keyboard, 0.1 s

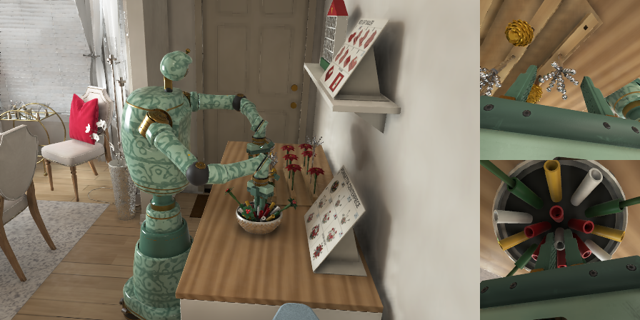R 100 786 1501, 0 100 0, 73 0 -68, 15. L 105 712 1822, 0 100 0, -88 0 -48, 71. Base. Camera 1691, 1 35 94, 100 -2 0

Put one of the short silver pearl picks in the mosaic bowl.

R> x15 L> d1
